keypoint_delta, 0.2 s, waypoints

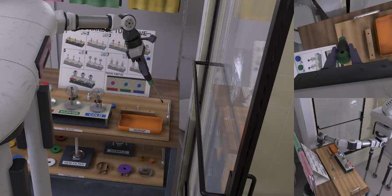R 41 698 1373, 41 91 -4, -9 0 -100, 32. Base. Camera 1700, 3 52 85, 100 -7 0

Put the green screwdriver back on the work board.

R490510502489506494489505503 B500500500
